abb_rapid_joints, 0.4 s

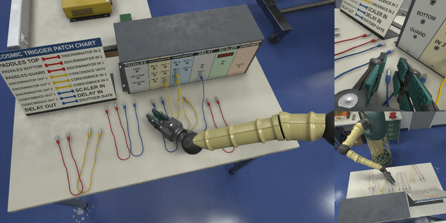R joints 102 49 45 100 -10 40 123, 936 -325 51, 94 8 -34, 8 -100 0, 24. Torso joints 680. Camera 594 -68 989, 31 -31 -90, -67 -74 2
MoveAbsJ [101.6,49.2,45.4,99.5,-10.1,39.9,123.1], vmax, fine, tool0;
g_MoveTo 23.9;
Set_torso [679.8];

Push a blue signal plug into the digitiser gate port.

MoveAbsJ [99.0,48.7,46.2,96.2,-15.1,36.5,126.2], vmax, fine, tool0;
